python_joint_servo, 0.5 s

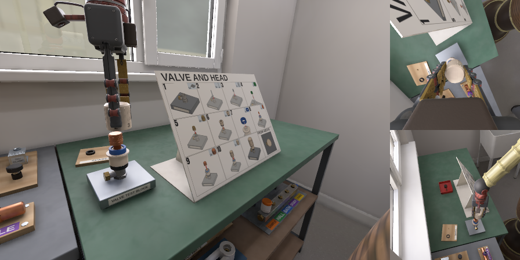R joints 22 13 34 92 0 42 117, 538 -199 959, -2 1 -100, -66 75 2, 46. Torso joints 249. Base. Camera 241 48 1046, 42 -85 -31, -89 -45 4
arm.servo_j([0.376, 0.223, 0.592, 1.604, 0.003, 0.736, 2.043])
arm.gripper.move(0.046)
torso.move(0.249)
base.move(0.000, 0.000, 0.000)

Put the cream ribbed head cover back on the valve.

arm.servo_j([0.372, 0.252, 0.587, 1.572, 0.007, 0.729, 2.035])
arm.gripper.move(0.035)
